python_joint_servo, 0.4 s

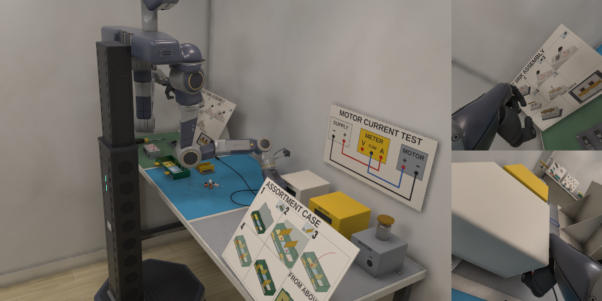R joints -8 7 28 84 -39 -81 82, 382 -415 29, 4 0 -100, -15 -99 0, 0, tips 15 37 105, 19 57 108, 6 45 62, -10 43 56, -22 42 50. L joints 62 9 -2 123 38 -90 -51, 358 444 263, 26 22 -94, -97 4 -26, 12, tips 17 -28 106, 17 -66 108, 6 -43 74, -10 -41 66, -22 -39 59. Torso joints 698. Base. Camera -604 -1494 811, 52 77 -36, 84 -54 4
right.servo_j([-0.147, 0.115, 0.494, 1.465, -0.685, -1.422, 1.435])
right.gripper.move(0.000)
right.move_thumb(0.015, 0.037, 0.105)
right.move_index(0.019, 0.057, 0.108)
right.move_middle(0.006, 0.045, 0.062)
right.move_ring(-0.010, 0.043, 0.056)
right.move_little(-0.022, 0.042, 0.050)
left.servo_j([1.087, 0.151, -0.026, 2.146, 0.663, -1.576, -0.886])
left.gripper.move(0.012)
left.move_thumb(0.017, -0.028, 0.106)
left.move_index(0.017, -0.066, 0.108)
left.move_middle(0.006, -0.043, 0.074)
left.move_ring(-0.010, -0.041, 0.066)
left.move_little(-0.022, -0.039, 0.059)
torso.move(0.698)
base.move(0.000, 0.000, 0.000)

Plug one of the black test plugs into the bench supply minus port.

right.servo_j([-0.145, 0.143, 0.491, 1.443, -0.694, -1.413, 1.432])
right.move_thumb(0.021, 0.057, 0.093)
right.move_index(0.023, 0.037, 0.094)
right.move_middle(0.006, 0.045, 0.063)
right.move_ring(-0.010, 0.042, 0.056)
right.move_little(-0.021, 0.042, 0.051)
left.servo_j([1.084, 0.152, -0.029, 2.144, 0.660, -1.574, -0.884])
left.gripper.move(0.013)
left.move_thumb(0.017, -0.027, 0.107)
left.move_index(0.018, -0.067, 0.108)
left.move_middle(0.006, -0.043, 0.075)
left.move_ring(-0.010, -0.040, 0.066)
left.move_little(-0.021, -0.040, 0.059)
